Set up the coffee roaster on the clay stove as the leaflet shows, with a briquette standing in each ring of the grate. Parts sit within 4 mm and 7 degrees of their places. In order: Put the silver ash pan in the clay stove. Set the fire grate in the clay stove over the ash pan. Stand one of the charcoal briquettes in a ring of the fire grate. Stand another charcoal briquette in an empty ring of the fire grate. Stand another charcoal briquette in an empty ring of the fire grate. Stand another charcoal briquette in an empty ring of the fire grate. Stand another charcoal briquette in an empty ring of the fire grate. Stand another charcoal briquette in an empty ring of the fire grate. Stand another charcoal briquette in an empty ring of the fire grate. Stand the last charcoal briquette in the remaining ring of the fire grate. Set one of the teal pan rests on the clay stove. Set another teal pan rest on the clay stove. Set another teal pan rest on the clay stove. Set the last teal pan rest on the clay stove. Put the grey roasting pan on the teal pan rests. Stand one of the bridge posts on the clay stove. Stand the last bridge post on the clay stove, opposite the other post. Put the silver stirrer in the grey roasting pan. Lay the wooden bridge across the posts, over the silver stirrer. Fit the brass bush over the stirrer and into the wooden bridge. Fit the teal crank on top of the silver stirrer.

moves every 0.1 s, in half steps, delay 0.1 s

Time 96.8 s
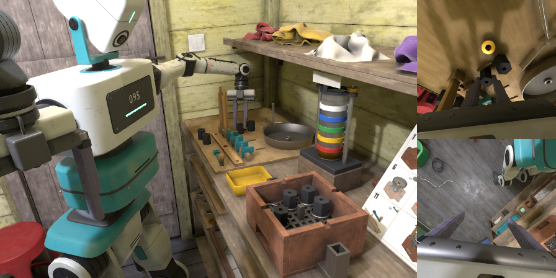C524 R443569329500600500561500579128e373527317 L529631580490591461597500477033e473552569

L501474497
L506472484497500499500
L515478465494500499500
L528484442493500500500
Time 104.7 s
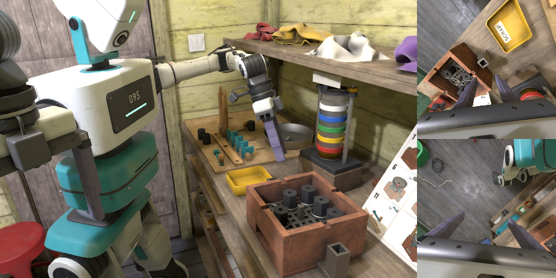C524 R443569329500600500561500579128e373527317 L546602445526594477526516595053e514544534

L454518599499474513500
L453520598498474516500
L453520598498474516500
L453520598500474514500
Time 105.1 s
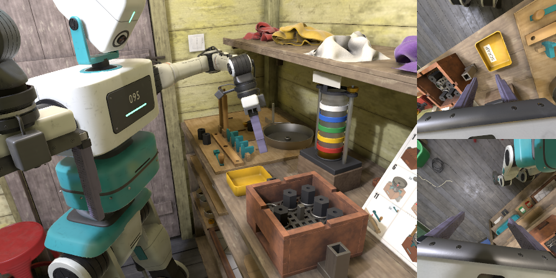C524 R443569329500600500561500579128e373527317 L534606469520596480503520598053e496548556

L453518598500476514500
L452518596500476514500
L452518596500476514500
L452518596500476514500
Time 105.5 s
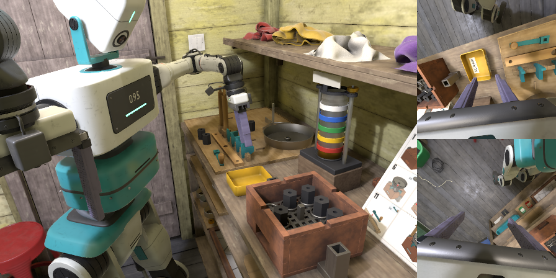C524 R443569329500600500561500579128e373527317 L524610490514597482482520596053e474550568

L453518598501476516500e398510528
Re499504498 L452518596503476515500e403514520
L452516596503476515500e404512512
L452516596501478516500e405508507
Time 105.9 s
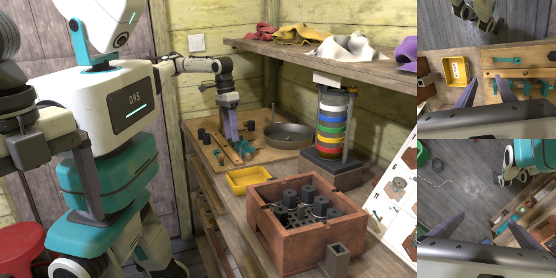C524 R443569329500600500561500579128e373527317 L513614511507598484463517591053e451553573

L450518597501478516500
L450516597502478518500
L450516597504478517500
L451516594504478517500e443498491
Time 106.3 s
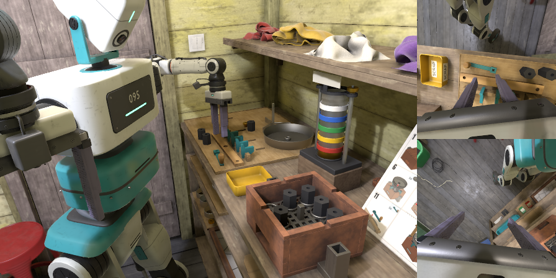C524 R443569329500600500561500579128e373527317 L502617532497599485446511584053e434553572

L451514591504478517500e457498490
L459514581503482515500e466498492
L466512567503486512500
L476510546503490508500
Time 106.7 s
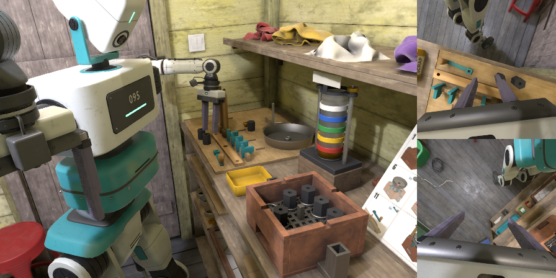C524 R443569329500600500561500579128e373527317 L492621551488598485434504575053e425552571

L484510530502494506500
L492508517
L496506508501498502500
hold
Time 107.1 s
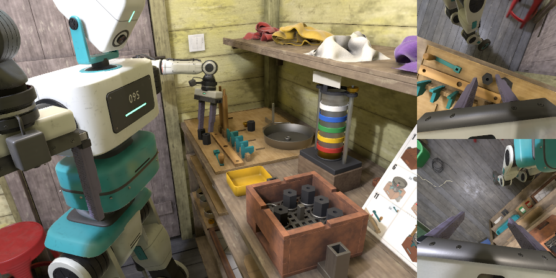C524 R443569329500600500561500579128e373527317 L489623557485598485431501572053e424551570

hold
hold
hold
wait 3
L503514501
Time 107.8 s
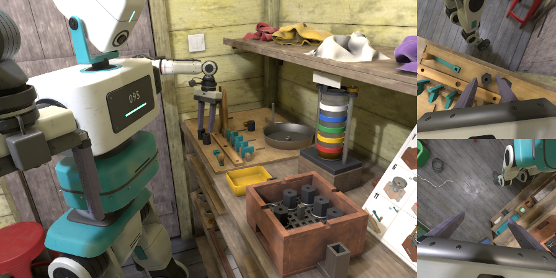C524 R443569329500600500561500579128e373527317 L489623557485598485430500572053e424551570

L503528501
L500534500
L500532500
L500524500
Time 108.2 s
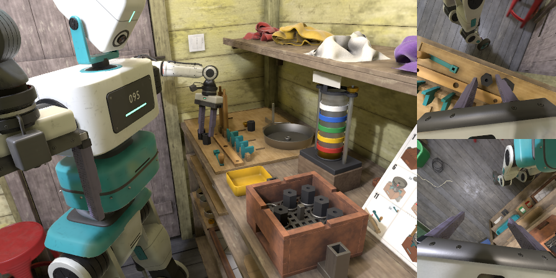C524 R443569329500600500561500579128e373527317 L489629557485598485430500572053e425551571

L500516500
L500510500
hold
L500502500
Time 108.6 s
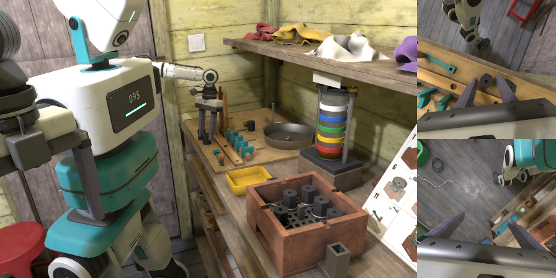C524 R443569329500600500561500579128e373527317 L489632557485598485430500572053e426551571

L500500500500500500469
hold
hold
hold
hold
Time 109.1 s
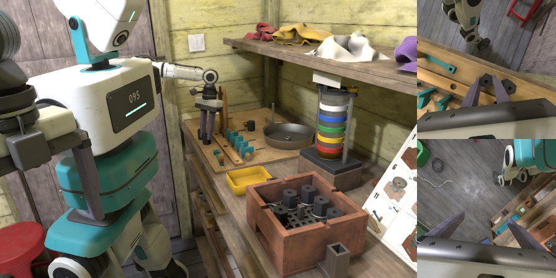C524 R443569329500600500561500579128e373527317 L489632557485598485430500572033e426551571

hold
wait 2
L500486500e494506499
L502474499
L504466485501502502500
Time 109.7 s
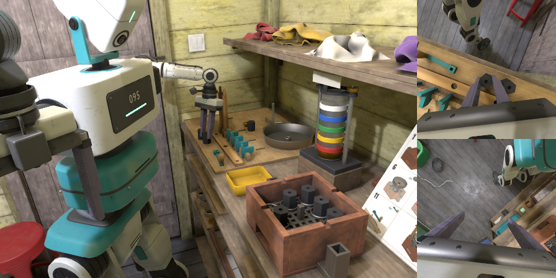C524 R443569329500600500561500579128e373527317 L490629557485598485430500572033e425552571

L509464467501504502500
L517462443500504500500
L523460424500506500500
L527460412500508500500e556506511
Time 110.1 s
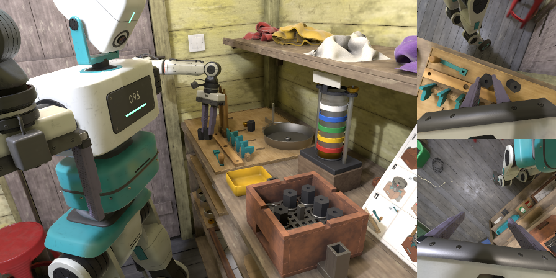C524 R443569329500600500561500579128e373527317 L492622548485598487432499573033e428551571

L531462406498508501500e568508511
L531466404498508501500e582500510
L531468404498510501500e590498504
L531470404497510499500e597500497
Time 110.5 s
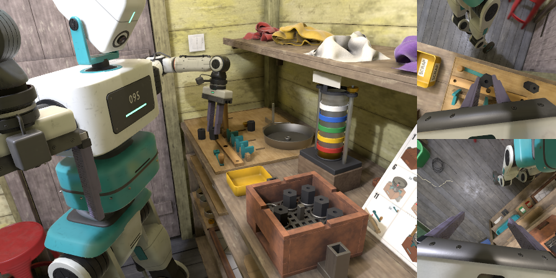C524 R443569329500600500561500579128e373527317 L499613525483598488438498578033e448551574

L533470403499510498500
L532472401499510498500
L532474401497510499500
L533476403497510499500
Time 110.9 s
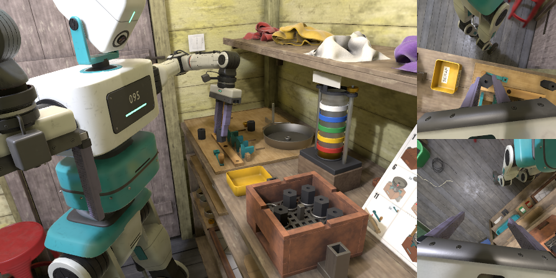C524 R443569329500600500561500579128e373527317 L506607506483598490443499582033e466551571

L533478403499510498500
L533478400499510498500
L533478400498510501500
L533480403497510499500e588480423
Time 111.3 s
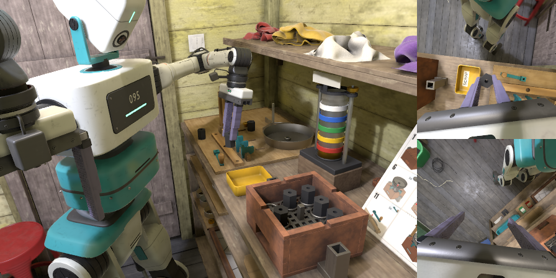C524 R443569329500600500561500579128e373527317 L513602484482598491450499587033e491549560

L533482403499510498500
L532482401499510498500
L533484400499512498500
L533486400499512498500
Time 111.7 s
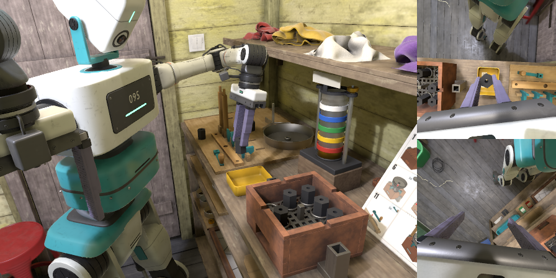C524 R443569329500600500561500579128e373527317 L520598463481598492457499590033e509545542

L533488400499512498500
L533488400498512497500
L532490398498512497500e529484400
L531494399499510498500e521484399
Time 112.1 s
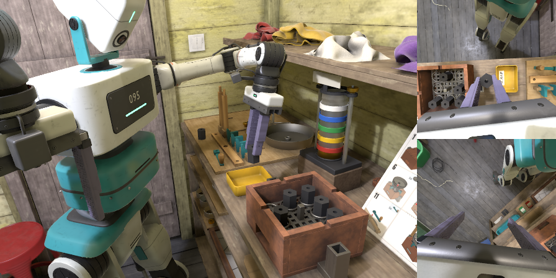C524 R443569329500600500561500579128e373527317 L528596438481598494467499594033e522542514

L529500400499510498500
L525512405497510499500
L519526417497508499500
L509544446
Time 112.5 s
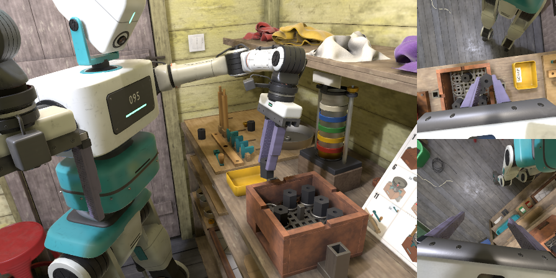C524 R443569329500600500561500579128e373527317 L532597420480598495473499596033e524541496

L501556473500502500500
L500552493
L499538498498500501500
L499522503
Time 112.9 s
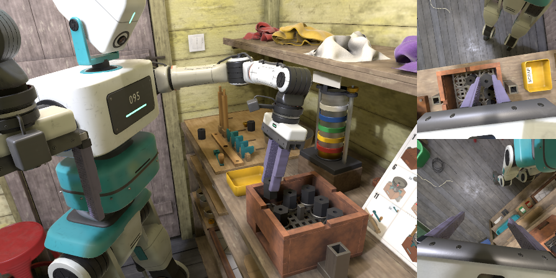C524 R443569329500600500561500579128e373527317 L533607414480598495474499597033e524546488

L501512502
hold
hold
hold
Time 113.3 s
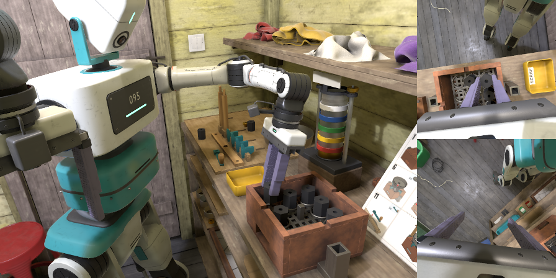C524 R443569329500600500561500579128e373527317 L533610414480598495474500597033e524548489

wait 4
L500506500
L499516498
L499524498
L500524500e501508502
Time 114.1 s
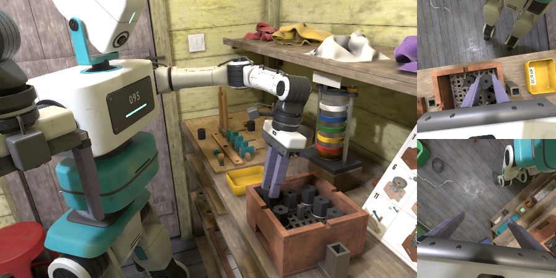C524 R443569329500600500561500579128e373527317 L533613414479598495474500597033e524550489

L500524500e502506503
L500524500e499508503
L500520500e499508503
L500512500
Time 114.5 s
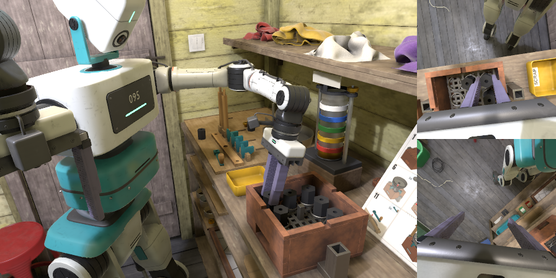C524 R443569329500600500561500579128e373527317 L532617414479598495474500597033e524551489

L501508502
L501506502
L500504500
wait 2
L500502500500500500510
L500498500500500500506
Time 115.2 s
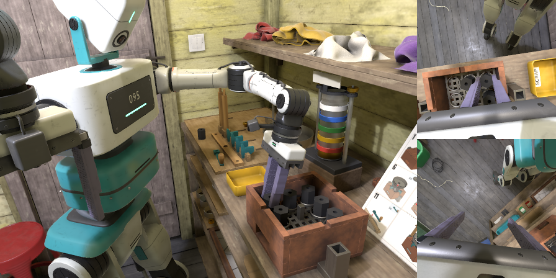C524 R443569329500600500561500579128e373527317 L533619414480598495474500597033e524552489

L500484500
L500466500
L500452500
L498448501500500500511
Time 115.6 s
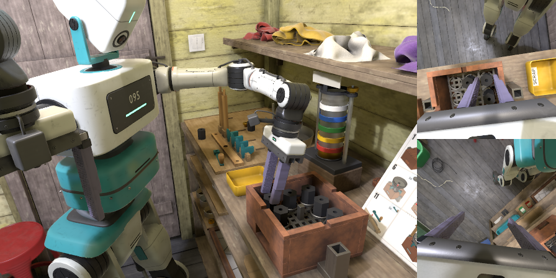C524 R443569329500600500561500579128e373527317 L533614414480598495474500597039e524551489

L495458513
L491472530
L485484556
L478488578e498492582
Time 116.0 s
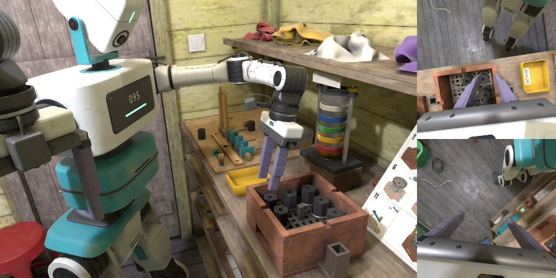C524 R443569329500600500561500579128e373527317 L531606418480598495474500597053e524547492

L474492593e492494595
L469494601e484496601
Re498498501 L469496604
L467498605
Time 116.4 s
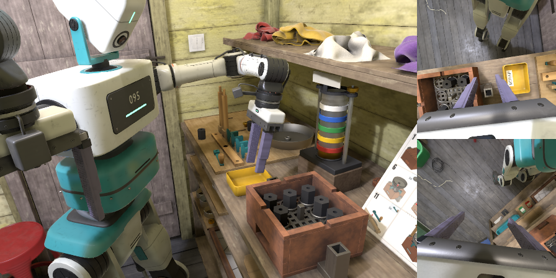C524 R443569329500600500561500579128e373527317 L524604442480598494474500597053e521545518

L467498605
L467502605
L467502605501500502500
L464504604
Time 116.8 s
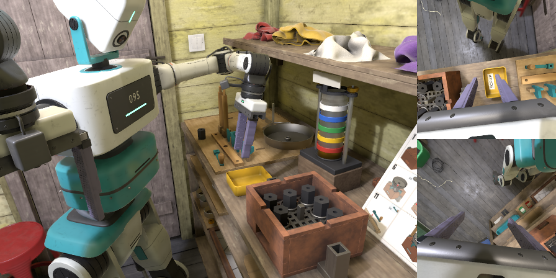C524 R443569329500600500561500579128e373527317 L518604461480598494474501597053e514546535

L464504604501498502500
L466506603
L466510603501496502500
L463512602
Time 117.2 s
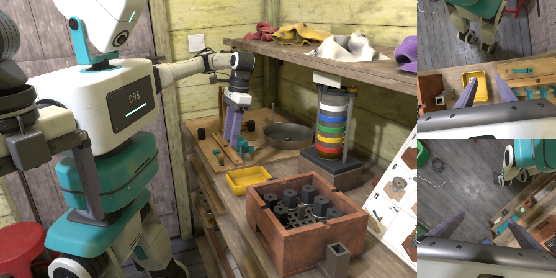C524 R443569329500600500561500579128e373527317 L511605484480598493472501596053e497548555

L462514601503496501500
L464516600503494501500
L464520600503492501500
L465522601502492499500e382504532
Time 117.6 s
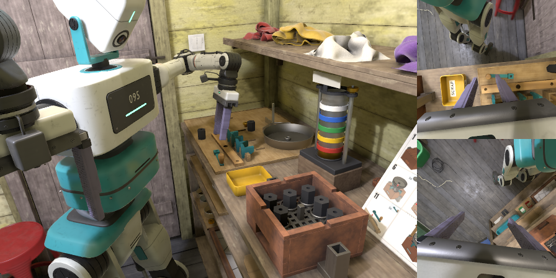C524 R443569329500600500561500579128e373527317 L502609509481598493467500595053e467550571

L465524601500492500500e384506521
L468522602501492502500e391504511
L469520601503494501500e402500502
L469520601503496501500e410500496
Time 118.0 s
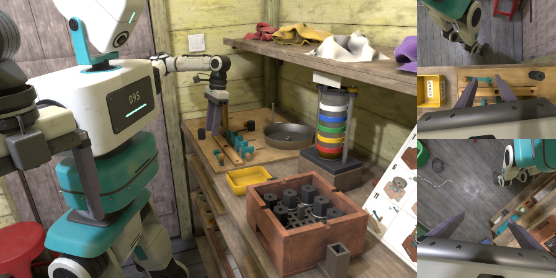C524 R443569329500600500561500579128e373527317 L494614531481598492462501593053e442551573

L471520602502496499500e421500491
L472518604502496499500e433498490
L473516603e447498490
L474516600501498502500e457498490
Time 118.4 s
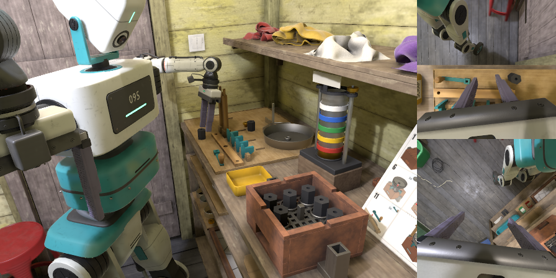C524 R443569329500600500561500579128e373527317 L488618553482598491460501592053e426551571

L478516588501498502500e471498493
L480514574503498501500e482500495
L487512552e489500498
L494508533e494502499
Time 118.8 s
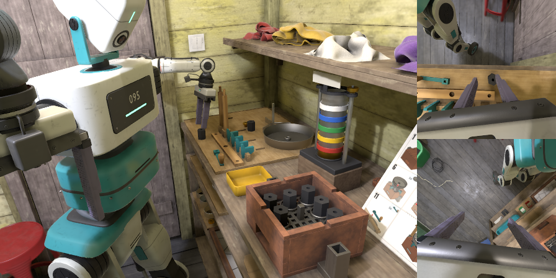C524 R443569329500600500561500579128e373527317 L484621569481598491458500591053e422551570

L498506518
L498506508
L499504503
hold
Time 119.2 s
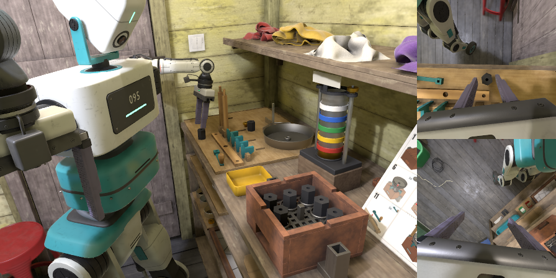C524 R443569329500600500561500579128e373527317 L483622572481598491458500591053e421551569

hold
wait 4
L503514501
L503528501498498501500
L501534502
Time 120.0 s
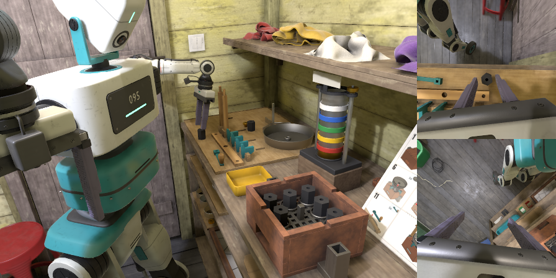C524 R443569329500600500561500579128e373527317 L483625572481598491458500591053e422551570

L500534500
L500526500
L500516500
L502508499
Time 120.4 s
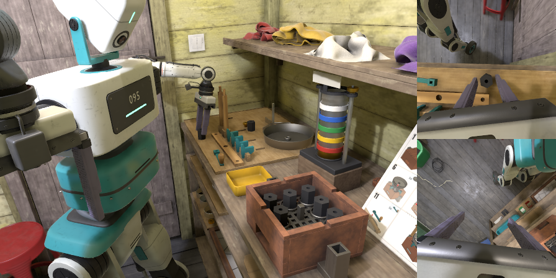C524 R443569329500600500561500579128e373527317 L484631572481598491458500591053e423552570

L500504500
L500502500
hold
L500500500500500500469
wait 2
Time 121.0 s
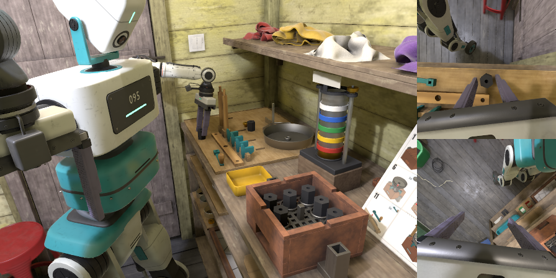C524 R443569329500600500561500579128e373527317 L484632572481598491458500591053e423552570

hold
hold
hold
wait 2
L500488500
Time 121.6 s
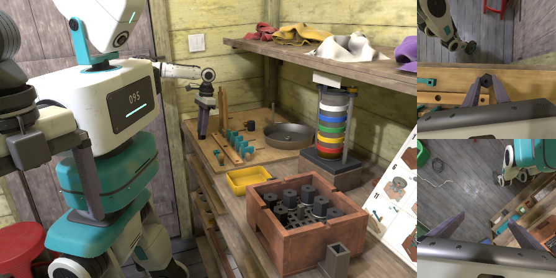C524 R443569329500600500561500579128e373527317 L484632572481598491458500591033e423552570

L501474497
L502470484e492500498
L504472466500498500500e494502499
L509474443500496500500e503502501
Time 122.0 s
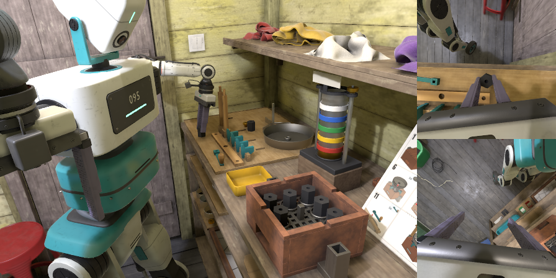C524 R443569329500600500561500579128e373527317 L484628571481598491458500591033e422551570

L514474421500494500500e509504503
L516474407500494500500
L516474399498492501500
L519476397498492501500
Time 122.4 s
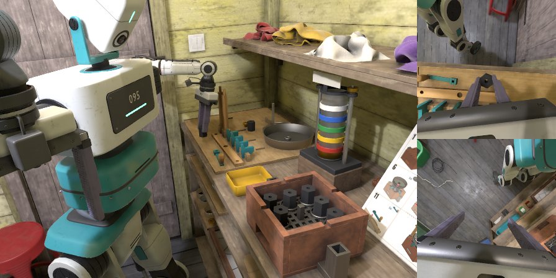C524 R443569329500600500561500579128e373527317 L487621552482598491454499589033e426551571

L521478396498490501500e552502513
L522478398497490499500e564510509
L524478397497490499500
L526478395497490499500
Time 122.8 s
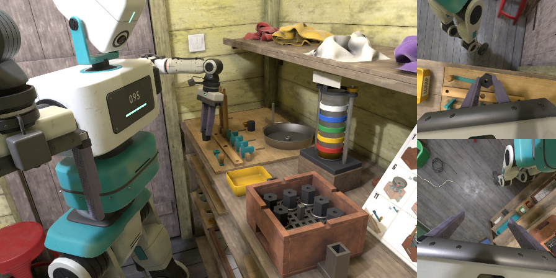C524 R443569329500600500561500579128e373527317 L491616530482598490448499585033e440552573

L527478397500490500500
L528478399500490500500
L529480398497490499500
L529480398497488499500
